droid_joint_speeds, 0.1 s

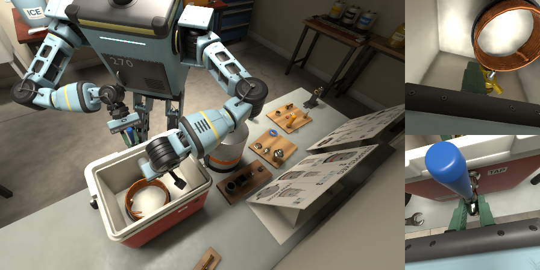R joints 80 16 -88 122 25 -77 59, 389 88 913, 49 47 -73, 71 -71 2, 21. L joints 103 46 -94 93 102 -81 -90, 480 222 911, -21 -21 -95, 71 -70 0, 0. Torso joints 458. Base. Camera 800 401 1542, -64 -8 -76, -19 98 6

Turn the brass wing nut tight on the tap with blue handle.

[0.00, 0.00, 0.00, -0.01, 0.00, 0.00, 0.00, 1.00, 0.23, -0.18, 0.08, -0.18, 0.22, -0.53, 0.13, 1.00, 0.000, 0.000, 0.000, 0.00]
